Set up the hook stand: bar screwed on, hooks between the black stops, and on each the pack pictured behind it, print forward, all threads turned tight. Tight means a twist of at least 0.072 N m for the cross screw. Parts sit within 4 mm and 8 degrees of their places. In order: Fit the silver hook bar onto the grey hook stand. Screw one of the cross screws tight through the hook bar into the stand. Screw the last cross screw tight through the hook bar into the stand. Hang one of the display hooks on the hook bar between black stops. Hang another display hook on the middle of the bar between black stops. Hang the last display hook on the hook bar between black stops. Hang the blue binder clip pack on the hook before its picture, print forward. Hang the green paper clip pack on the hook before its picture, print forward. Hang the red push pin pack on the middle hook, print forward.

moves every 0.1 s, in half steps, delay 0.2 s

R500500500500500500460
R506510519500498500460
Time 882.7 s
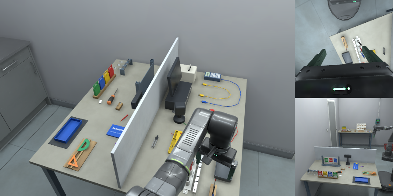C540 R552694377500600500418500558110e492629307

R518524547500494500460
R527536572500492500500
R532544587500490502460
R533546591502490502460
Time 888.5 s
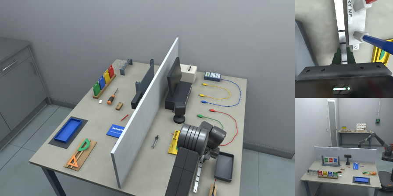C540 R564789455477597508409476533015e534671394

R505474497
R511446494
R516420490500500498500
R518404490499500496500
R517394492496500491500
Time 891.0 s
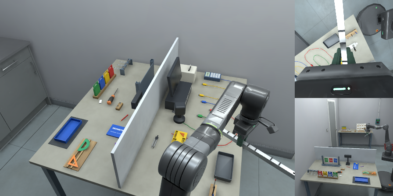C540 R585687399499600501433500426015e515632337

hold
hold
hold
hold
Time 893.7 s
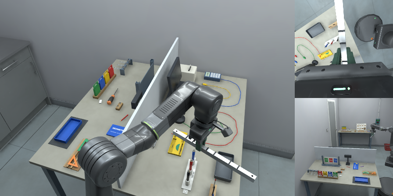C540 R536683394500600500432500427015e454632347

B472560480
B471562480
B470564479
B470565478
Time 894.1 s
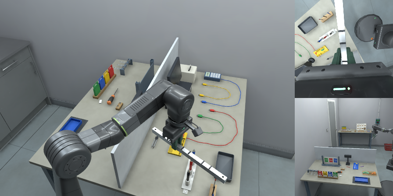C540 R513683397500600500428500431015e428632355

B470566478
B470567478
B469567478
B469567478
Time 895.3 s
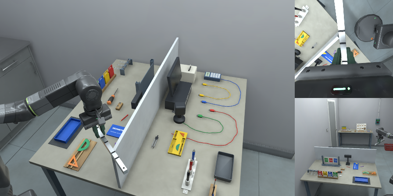C540 R438683415500600500415500447015e346632392

B471561480
B472560480
B473559481
B474557481
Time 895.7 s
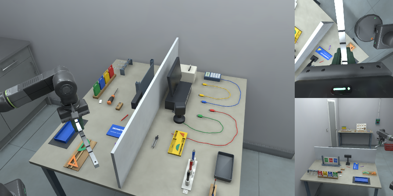C540 R415683424500600500412500453015e322632406

B475554482
B476551483
B477549484
B478547484
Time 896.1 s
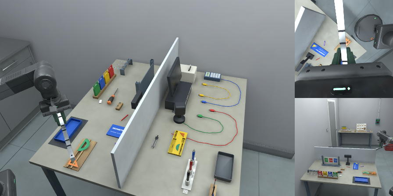C540 R395683434500600500409500458015e302632420

B480544485
B481541487
B482538488
B484534489
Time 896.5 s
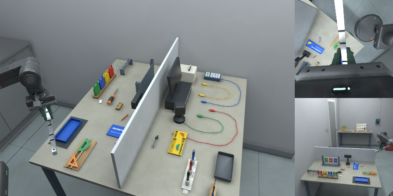C540 R379683442500600500408500462015e286632433

B485531489
B487528491
B488525492
B490521493
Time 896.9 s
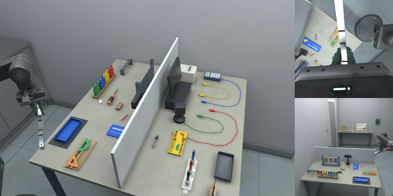C540 R368683448500600500406500465015e275632442

B492517494
B494513496
B495510497
B497506498
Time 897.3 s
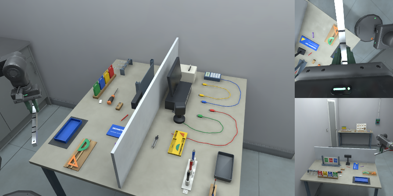C540 R361683453500600500406500467015e269632448

hold
hold
hold
B501502499
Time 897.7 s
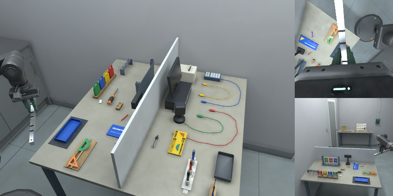C540 R360683454500600500405500467015e268632449

B502506498
B503510496
B505514495
B507518493
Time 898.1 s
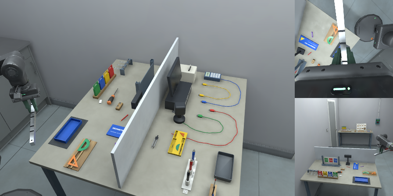C540 R360683454500600500405500468015e268632451

B508522492
B509525490
B511529489
B513533487
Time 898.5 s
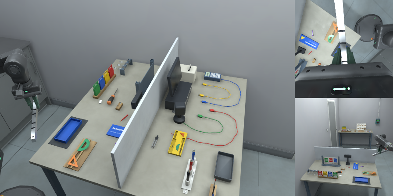C540 R361683460500600500405500470015e268632460

B514537486
B515540485
B517543483
B518546482
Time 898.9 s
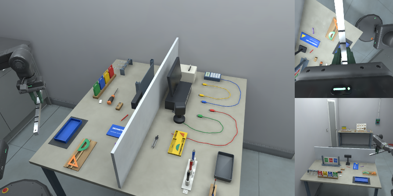C540 R362683471500600500403500474015e270632475

B519549481
B520552480
B522554479
B523557478
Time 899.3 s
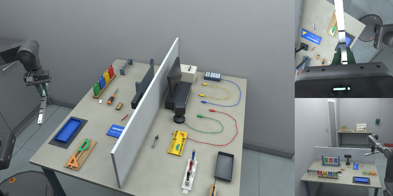C540 R365683486500600500402500479015e273632495

B523559477
B524561476
B525563476
B526565475
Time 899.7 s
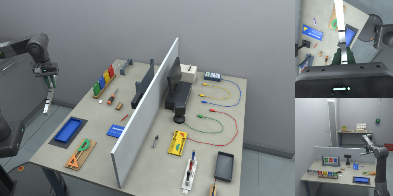C540 R369683504500600500401500486015e279632520

B526566474
B526567474
B527567474
B527568473
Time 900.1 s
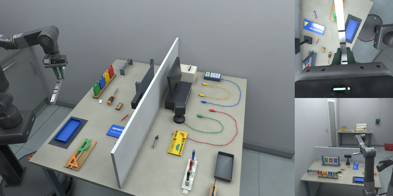C540 R376683523500600500400500494015e287632547

B527569473
B528569473
B528569473
B527569473
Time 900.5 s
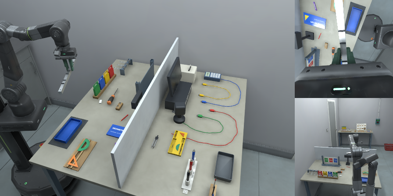C540 R384683543500600500400500502015e298632574

B527569474
B527568474
B527566474
B526565475
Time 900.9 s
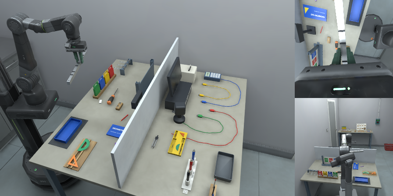C540 R395683563500600500401500510015e311632601

B525564475
B524562476
B524560477
B523558478
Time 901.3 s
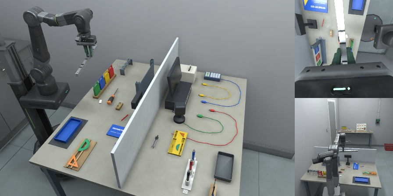C540 R406683580500600500402500518015e325632624

B522556478
B521553479
B520551480
B518548481
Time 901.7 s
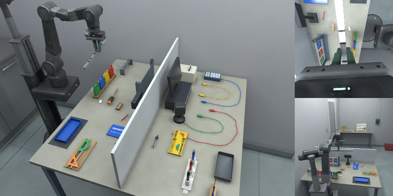C540 R417683595500600500403500525015e339632644

B517545483
B516541484
B515538485
B513535486
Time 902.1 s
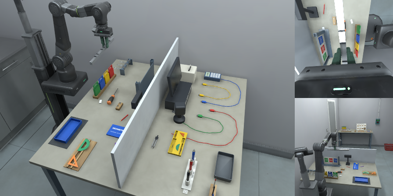C540 R426683606500600500405500530015e351632659

B512531488
B511527490
B509524491
B507520492
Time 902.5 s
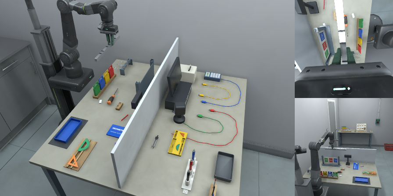C540 R434683614500600500406500534015e360632669

B506516494
B505512496
B503508497
hold
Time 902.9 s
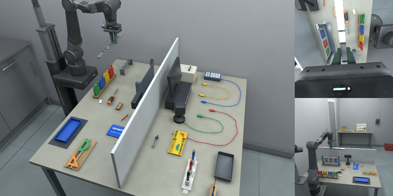C540 R438683618500600500407500536015e365632674

hold
hold
hold
hold
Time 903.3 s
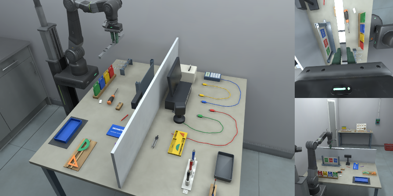C540 R438683619500600500407500536015e365632675

hold
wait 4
R522520509498500498500
R547544516496500494500
R565562520496498492500
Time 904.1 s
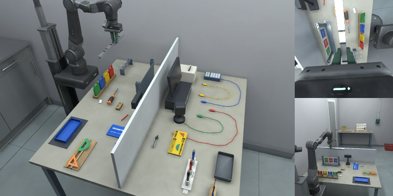C540 R439683619501600500407501537015e366632675

R571566523494498492500
R573568523494498492500
R573568523494500490500
R573568523494500490500
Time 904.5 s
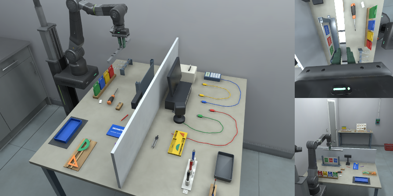C540 R454697623506600497407506535015e374634674

R571568523494498490500
R573568523494498490500
R573568523494498490500
R569570521496500492500
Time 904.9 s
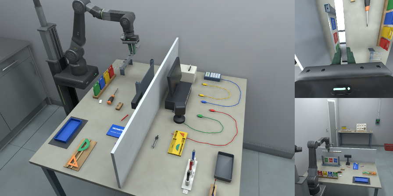C540 R470713628513599493407514534015e384638674

R563568518496500492500
R548560514496498492500
R530550509
R516544503498500498500
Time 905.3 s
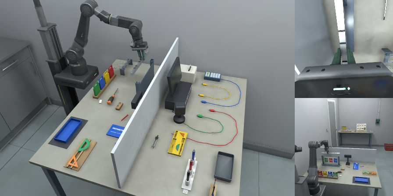C540 R486729632518598491408520533015e395644674

R510540498
R502524500
R498506500
hold
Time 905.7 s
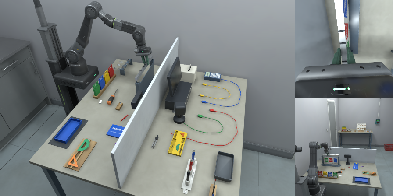C540 R490739633520598490408522532015e399646674

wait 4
R496496500
hold
hold
hold
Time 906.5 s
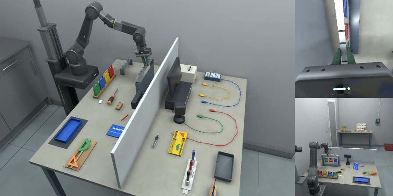C540 R489739633520598490408522532015e399646674

R498504500
R500508500
R500510500
R498506500
R498502502
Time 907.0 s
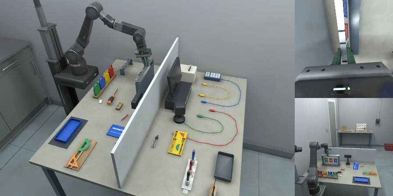C540 R490741633520598490408522532015e400647674

R498500504
R500500504
R500500504
R498500502502500498500
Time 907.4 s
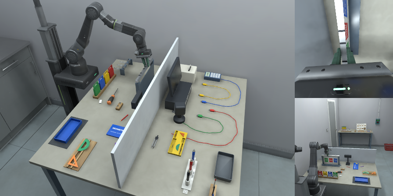C540 R490741633520598490408522532015e400647674

R498502502504500498500
R496500502502500500500
R494500502502500504500
R494500502506500512500
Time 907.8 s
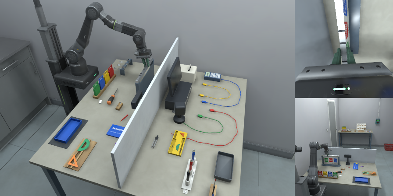C540 R490742634520598492408522533015e400647673

R496500500509500522500
R498502500509500526500
R498502500509500524500
R498502500505500514500
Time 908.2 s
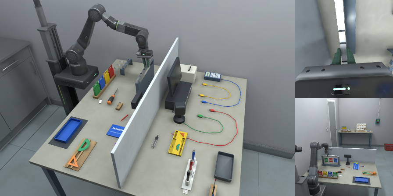C540 R489743634506600497406506534015e406652671

R498504498
R498504500
R500504500
R500502500
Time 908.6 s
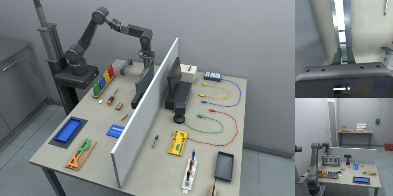C540 R489744633500600500406500534015e410655670

hold
hold
R498500500500500498513
hold
hold
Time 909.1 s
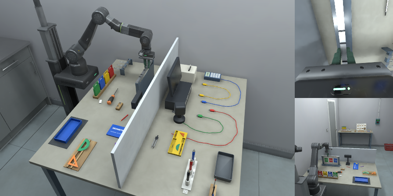C540 R490744633500600499406500534015e410655670

hold
hold
hold
R496464498
R490432494500500500494
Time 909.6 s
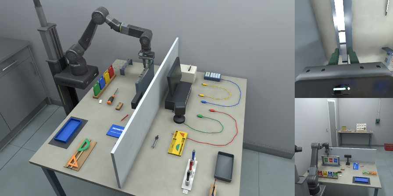C540 R490744633500600499406500534028e410655670

R469432473
R448454448
R434480432
R429502425
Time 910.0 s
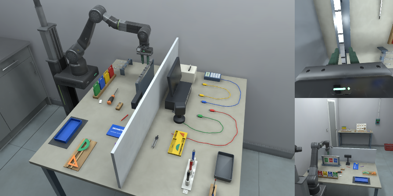C540 R484732627500600499406500534028e403650668

R425512423
R425514423
R425514425
R427516425
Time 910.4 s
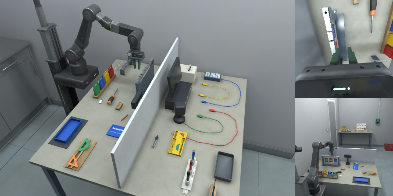C540 R468734610500600500406500534022e396647662

R429520427
R431530427
R432544433
R438558440
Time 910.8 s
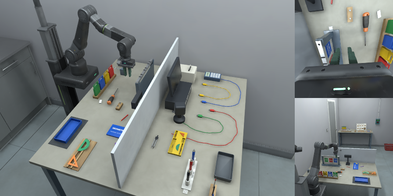C540 R452739594500600500406500534022e390646654

R450572450
R459584458
R471594473
R481596483
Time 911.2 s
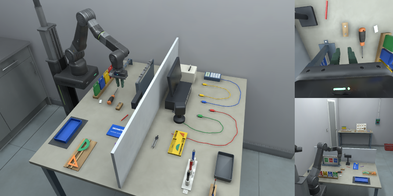C540 R441755582500600500406500534022e391650645

R490584492
R496564500
R498534504
R498508504500500500500
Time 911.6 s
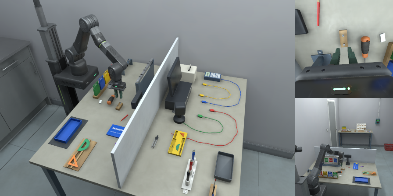C540 R438773579500600500406500534022e396657639

hold
R500498502
hold
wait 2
R500498504
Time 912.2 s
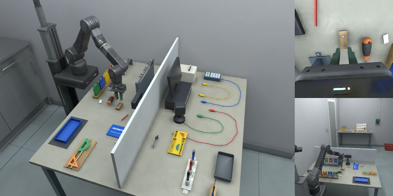C540 R438775579500600500406500534022e396658638

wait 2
R500498502
hold
R500508502
R498526502
R498534504
